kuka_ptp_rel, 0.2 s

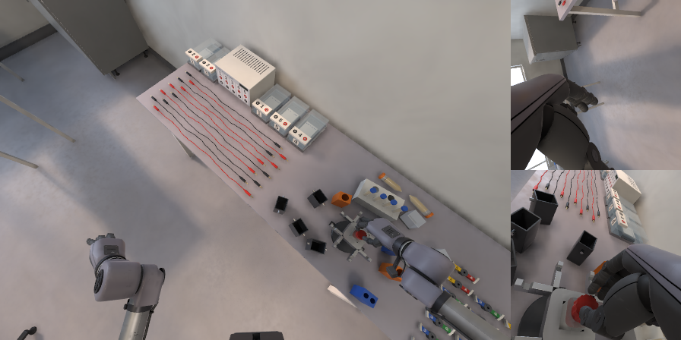R joints -58 62 120 15 -18 30, 248 -404 152, -2 0 -100, 93 38 -2, 21, tips 20 35 122, 23 70 125, 5 71 125, -11 40 66, -27 38 60. L joints -40 15 137 -35 -85 0, 189 446 260, -34 69 -64, -94 -21 27, 96, tips 15 12 123, 26 -105 124, 5 -106 125, -16 -106 122, -40 -102 103. Torso joints 649. Base. Camera 216 -3 917, 36 -1 -93, -3 -100 0

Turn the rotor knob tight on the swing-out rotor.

R: PTP_REL {A1 -0.39, A2 0.53, A3 -0.25, A4 -0.67, A5 0.50, A6 1.13}
R: GRIP(0.0)
R: SET_thumb({thumb_x 5.0, thumb_y 29.5, thumb_z -15.3})
R: SET_index({index_x -1.0, index_y -16.5, index_z -5.7})
R: SET_middle({middle_x 0.0, middle_y -15.5, middle_z -6.4})
R: SET_ring({ring_x 0.1, ring_y 0.0, ring_z -1.5})
R: SET_little({little_x 0.3, little_y 0.1, little_z -3.1})
L: PTP_REL {A1 -0.04, A2 -0.61, A3 -0.01, A4 -0.31, A5 0.27, A6 -0.35}
SET_base({forward 0.2, left 0.0, turn_left 0.07})
